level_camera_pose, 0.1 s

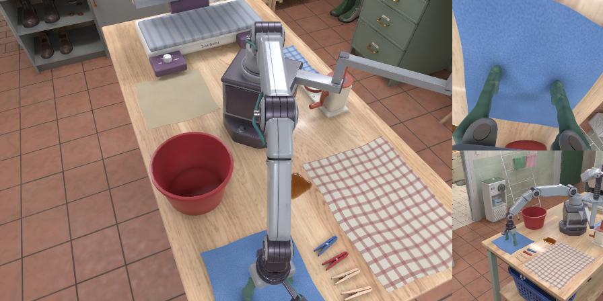R 84 786 230, 0 100 0, -94 0 -35, 90. Camera 804, -1 78 63, 100 2 0
R521696307500600500406500465090

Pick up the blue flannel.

R521697308500600501406500465080
